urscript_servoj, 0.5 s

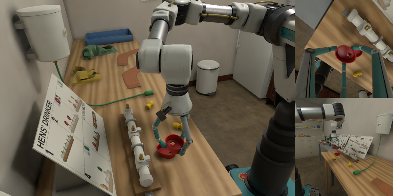R joints 108 3 -104 82 -77 78 -34, 485 157 93, 0 1 -100, 36 -93 -1, 55, tips 0 -32 199, 30 18 199, -30 17 199. Torso joints 271. Base. Camera 573 650 587, -1 -85 -53, -100 5 -6
servoj([1.8804, 0.0559, -1.8143, 1.4383, -1.3402, 1.3661, -0.5995])
rq_move(175)
set_thumb([0.000, -0.032, 0.199])
set_index([0.030, 0.018, 0.199])
set_middle([-0.030, 0.017, 0.199])
set_torso([0.271])
set_base([0.000, 0.000, 0.0000])

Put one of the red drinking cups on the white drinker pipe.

servoj([1.8314, 0.0257, -1.7523, 1.2291, -1.3744, 1.4441, -1.7734])
rq_move(196)
set_thumb([0.000, -0.021, 0.196])
set_index([0.012, 0.008, 0.195])
set_middle([-0.011, 0.009, 0.195])
